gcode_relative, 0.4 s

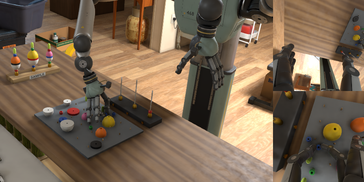R 506 -217 29, -6 49 -87, 99 13 0, 9, tips 0 -14 145, 23 93 137, 0 13 146, -23 91 138. L 527 189 346, 0 0 -100, 0 -100 0, 126, tips 0 76 145, 23 -74 147, 0 -74 147, -23 -74 147. Base. Camera 1559 603 844, -75 -47 -46, -57 82 8

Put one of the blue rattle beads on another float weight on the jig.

T1 G91 G1 X0.2 Y0.0 Z16.6 A0.0 B0.0 C0.0 S0.0
T1 M100 (ring) 0.0 -1.1 0.9
